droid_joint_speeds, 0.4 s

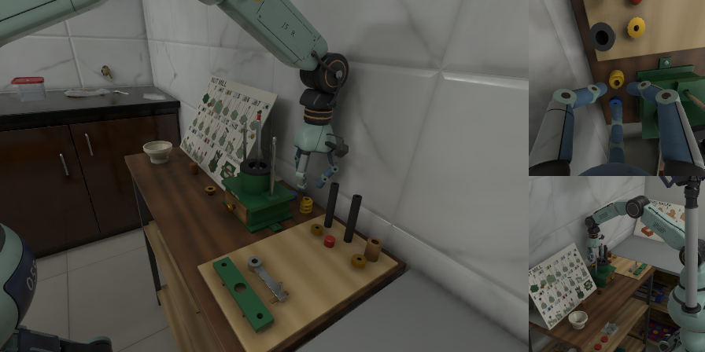R joints 7 50 65 1 56 -150, 617 -73 89, 0 0 -100, -79 61 0, 35, tips 0 -25 147, 22 13 146, -22 13 146. Torso joints 271. Base. Camera 196 -485 394, 51 73 -45, 83 -55 4

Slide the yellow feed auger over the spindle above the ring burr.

[0.00, 0.11, 0.01, 0.00, -0.12, 0.09, 0.75, 0.000, 0.000, 0.000, 0.000, 0.000, 0.000, 0.000, 0.000, 0.000, 0.000, 0.000, 0.000, 0.000]
